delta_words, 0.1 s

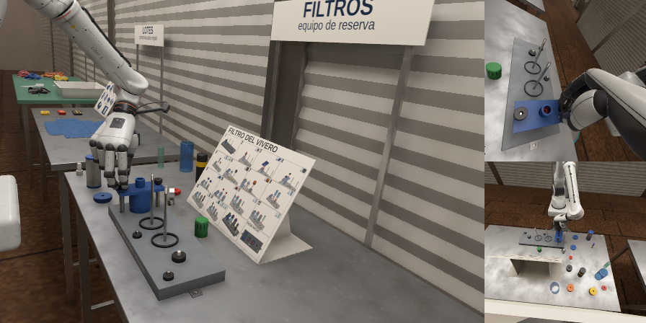R -311 381 951, 0 100 -1, -4 -1 -100, 14, tips 18 49 175, 34 83 177, 8 86 178, -14 62 79, -31 60 72. Base. Camera 507, 3 29 96, 100 -9 0

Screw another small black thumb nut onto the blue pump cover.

R left 1 tipaway 0 open 2t501500500i500502500m500500500r499500500l501500500
